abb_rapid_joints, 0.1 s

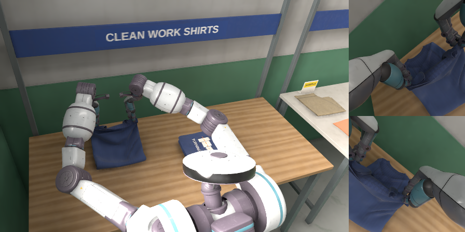R joints 126 11 -70 66 67 -96 48, 893 64 189, -32 -1 -95, 95 3 -32, 0, tips 22 44 154, 31 64 155, 6 66 155. L joints 116 34 -51 70 64 -100 14, 911 273 192, -31 6 -95, -93 20 31, 0, tips 21 -49 154, 32 -61 155, 7 -63 153. Torso joints 283. Base. Camera -361 484 1262, 69 -38 -62, -43 -90 8
T_ROB_R: MoveAbsJ [126.0,11.5,-69.8,66.0,67.2,-96.5,48.0], vmax, fine, tool0;
T_ROB_R: g_MoveTo 0.0;
T_ROB_R: Set_thumb [21.5,44.4,153.7];
T_ROB_R: Set_index [31.0,63.6,155.1];
T_ROB_R: Set_middle [5.8,65.5,154.7];
T_ROB_L: MoveAbsJ [116.5,34.0,-50.8,69.5,64.2,-99.6,13.7], vmax, fine, tool0;
T_ROB_L: g_MoveTo 0.0;
T_ROB_L: Set_thumb [21.1,-48.6,153.8];
T_ROB_L: Set_index [32.1,-61.5,154.7];
T_ROB_L: Set_middle [6.7,-62.5,153.5];
Set_torso [282.9];
Set_base [0.0,0.0,0.0];

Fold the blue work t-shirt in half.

T_ROB_R: MoveAbsJ [125.0,8.4,-70.7,57.0,67.1,-94.2,42.9], vmax, fine, tool0;
T_ROB_R: Set_thumb [25.2,77.2,139.8];
T_ROB_R: Set_index [28.4,42.8,145.7];
T_ROB_R: Set_middle [6.6,54.6,148.9];
T_ROB_L: MoveAbsJ [117.1,30.0,-52.5,60.4,62.4,-97.7,9.6], vmax, fine, tool0;
T_ROB_L: Set_thumb [24.8,-80.6,139.6];
T_ROB_L: Set_index [28.9,-42.2,145.3];
T_ROB_L: Set_middle [6.6,-54.9,149.5];
Set_torso [282.0];
